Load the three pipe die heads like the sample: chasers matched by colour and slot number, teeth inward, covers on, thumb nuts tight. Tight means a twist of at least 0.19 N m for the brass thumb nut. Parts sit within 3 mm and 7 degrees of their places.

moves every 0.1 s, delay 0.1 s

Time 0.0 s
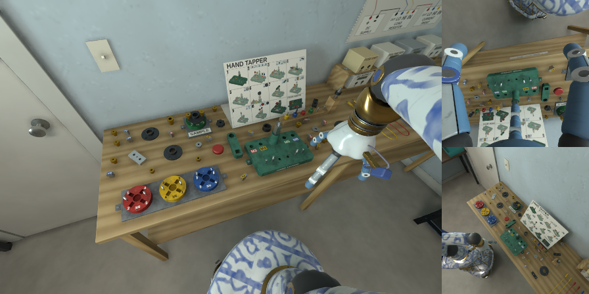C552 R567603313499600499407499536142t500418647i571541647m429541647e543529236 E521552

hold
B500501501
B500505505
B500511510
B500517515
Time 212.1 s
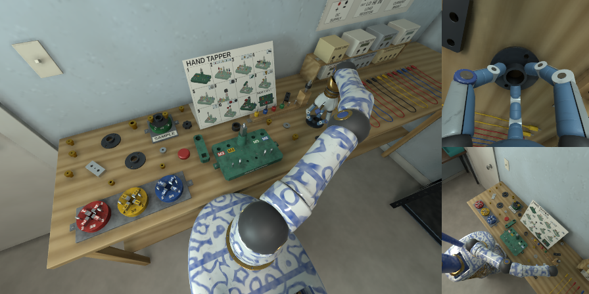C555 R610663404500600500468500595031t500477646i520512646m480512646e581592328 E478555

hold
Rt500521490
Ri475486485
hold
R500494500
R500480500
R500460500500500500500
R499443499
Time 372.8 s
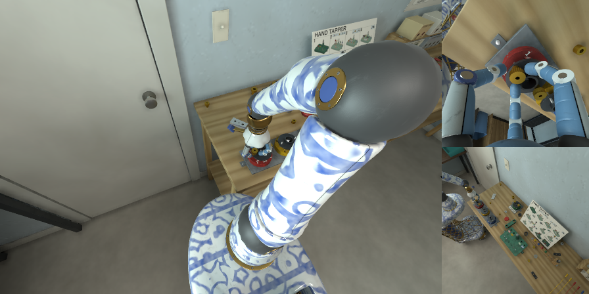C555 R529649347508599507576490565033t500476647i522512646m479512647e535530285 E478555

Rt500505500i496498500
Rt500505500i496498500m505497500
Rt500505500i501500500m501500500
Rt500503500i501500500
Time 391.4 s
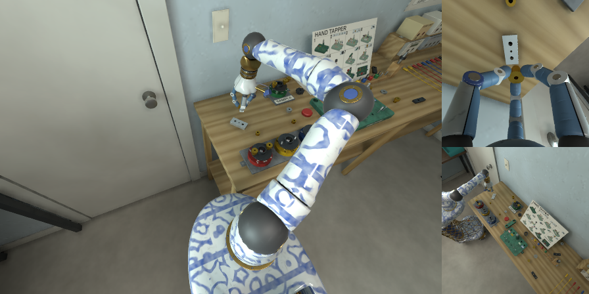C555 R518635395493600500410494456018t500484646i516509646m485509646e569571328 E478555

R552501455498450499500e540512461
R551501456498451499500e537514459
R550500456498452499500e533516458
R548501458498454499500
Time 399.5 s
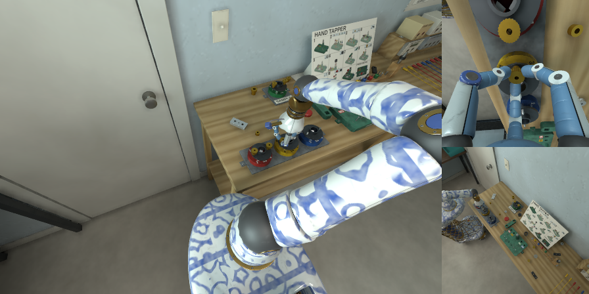C555 R559648360500600500535500594018t500485644i516510645m485509645e578551288 E478555

R498500499500557501500e477484505
R498500500501557501500
R498499500501557500500e477486505
R498499500500558500500
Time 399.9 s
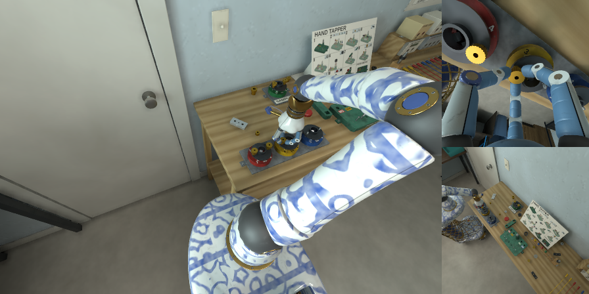C555 R559648360500600500594500535018t500484644i516510645m485509645e568544290 E478555

R498500501500558501500e479490507
R499500501501557500500
R499499501501557500500e482492505
R499499501501557500500
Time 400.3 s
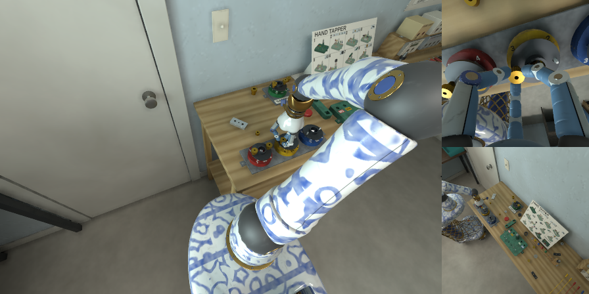C555 R559648361500600500588500453018t500484644i516509645m486509645e558539293 E478555

R500500501501557501500t500514493i477488486m521487486
R499500501500558500500
R500499501500545500500
R500499501500522500500
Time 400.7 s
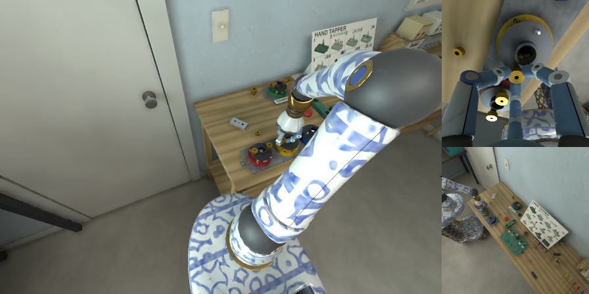C555 R559648361500600500524500403018t500484645i516509645m486508645e551537296 E478555

hold
R499500500t500512494i480490488m518490489
Rt500514493i478489487m520488487
Rt500507497i488494495m511494495
R499499500500499500500t500501500i499500500m500500501e496499501
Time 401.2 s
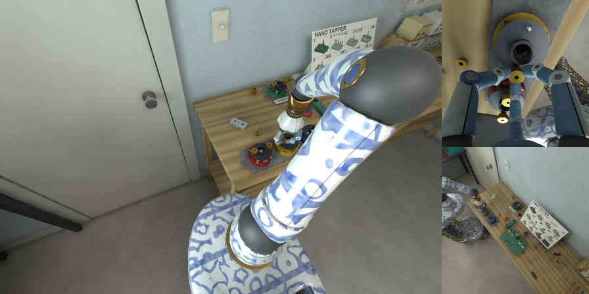C555 R559648361500600500513500401018t500484645i516510645m486508645e549536296 E478555

R499499500500497500500t500499500i501500500m499500500e494498501
R499499500500496500500t500498499i501501499m499501499e495499501
R500499500500492500500t500498499i501500499m498501499e498499500
R500499500500485500500t500497500i501501500m498501500
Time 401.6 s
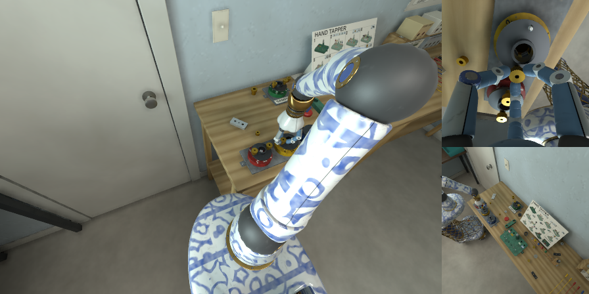C555 R559648361500600500516500401022t500482645i519511646m484509646e548536297 E478555

R500499500500472500500t500497500i502501499m497502500
R499500499499456500500m498501500
R500500498499446499500t500499500e512503495
R500500499500442499500t500498501i501500501m498501501
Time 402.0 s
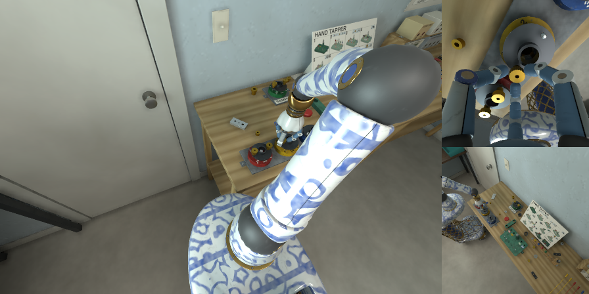C555 R558648361500600500554500416028t500479645i520512645m482511645e549536296 E478555

R500500499500442500500t500497501i501500501m497502501
R500500499499442500500t500496501i501500501e517506494
R501500499499442500500t500497501
R501500499499442500500e520508493
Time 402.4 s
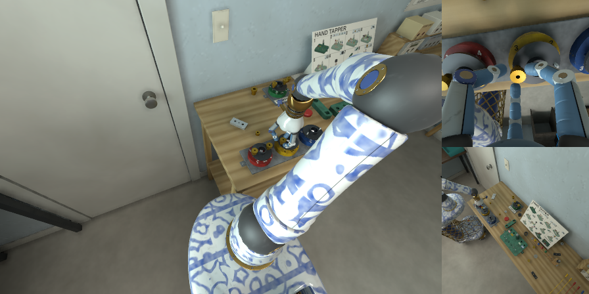C555 R558648360500600500597500475031t500477645i521512646m480512646e555538294 E478555

R500500500500442500500
R501500499500442500500e522510493
R501500499499442500500
R501500500499442499500e525514495
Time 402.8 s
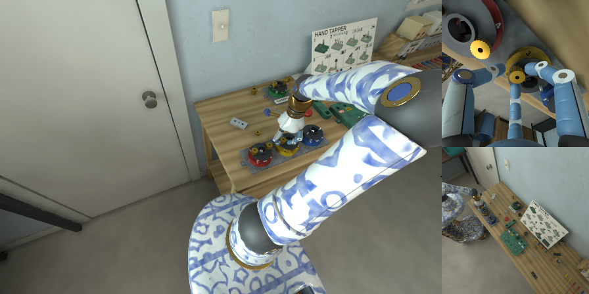C555 R559647360500600500582500558034t500475646i522512646m478513646e563541291 E478555

R501500501499442499500
R502500500499442500500m499500500e525518495
R501500501500442500500
R501500501500443500500e524521496
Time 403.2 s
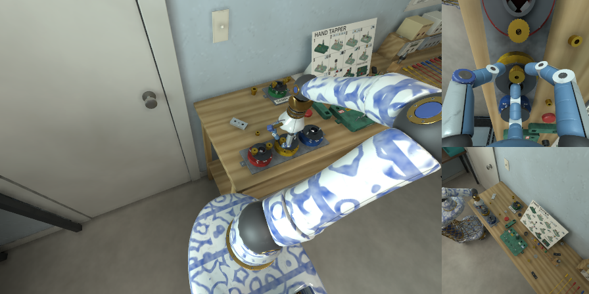C555 R559648360500600500498500600034t500475646i522512646m478513646e574548289 E478555

R500500501499443499500
R500501501499442499500e522523499
R500500501500442499500
R500500501500442500500e520524500
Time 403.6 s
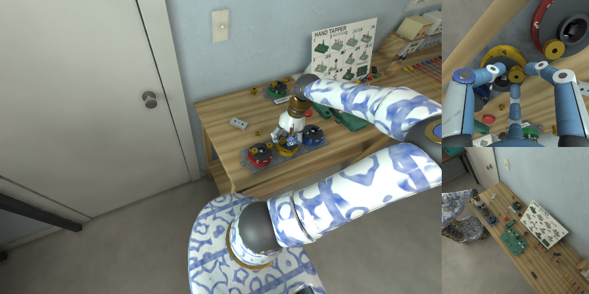C555 R560648360500600500423500564035t500475646i522512646m478513646e584557287 E478555

R499500501499442499500
R499501501499442499500e516524503
R499501501499455499500
R500501500500478500500
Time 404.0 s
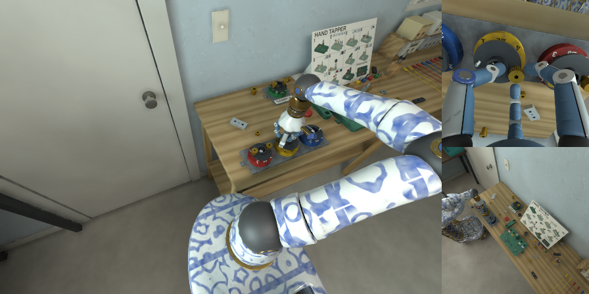C555 R559648361500600500401500484035t500475646i522512646m478513646e591567288 E478555

R500500500500494500500
hold
R500500500
Rt500504500i497498500m504498500
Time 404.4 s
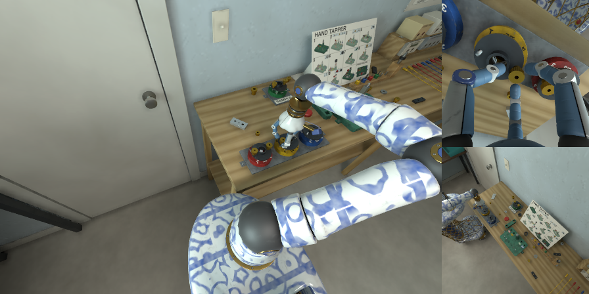C555 R559648361500600500407500464035t500475646i522512646m478513646e593569288 E478555

hold
Rt500504500i497498500
Rt500504500i496498500m504498500
Rt500502499i497498499m503498499
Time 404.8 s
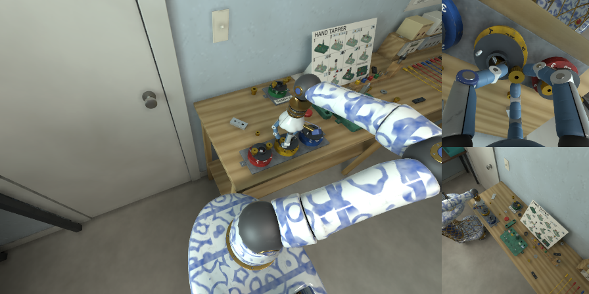C555 R559648361500600500407500465027t500479646i519511646m481511646e593569288 E478555

Rt500512495i485492493m515491493
Rt500520489i474485483m526485483
Rt500521488i472484480m528484480
R500500500500512500500t500514493i479488487m520490487
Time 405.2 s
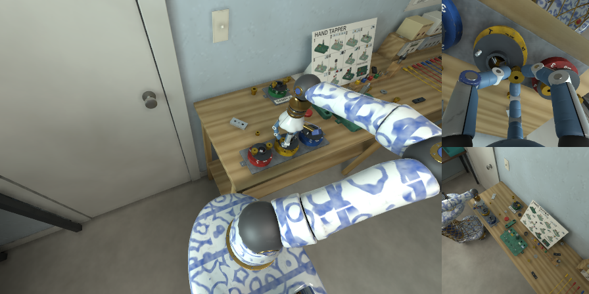C555 R559648361500600500406500465019t500484644i516509645m485508645e593569288 E478555

R500500499500535500500t500512494i480490488m519491488
R500499499501551500500t500513494i478490488m520489488e488481498
R501499498501556500500t500516492i475489485m521487486
R501500498501556501500t500518490i473488482m524485483
